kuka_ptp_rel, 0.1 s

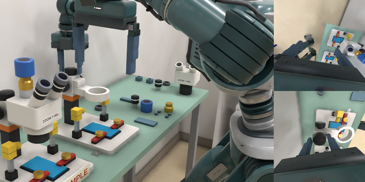R joints 109 12 -114 69 -65 79 143, 542 -55 193, 0 0 -100, -100 4 0, 51. L joints 150 76 -118 113 -64 112 -71, 329 366 351, 1 -1 -100, 94 -35 1, 110. Torso joints 361. Base. Camera 175 1018 541, 12 -93 -35, -99 -15 4

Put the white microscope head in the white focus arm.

R: PTP_REL {A1 1.11, A2 0.55, A3 0.45, A4 0.51, A5 0.50, A6 1.02, A7 -0.01}
R: GRIP(55.7)
L: PTP_REL {A1 -0.02, A2 -0.08, A3 0.00, A4 -0.03, A5 0.02, A6 -0.03, A7 0.02}
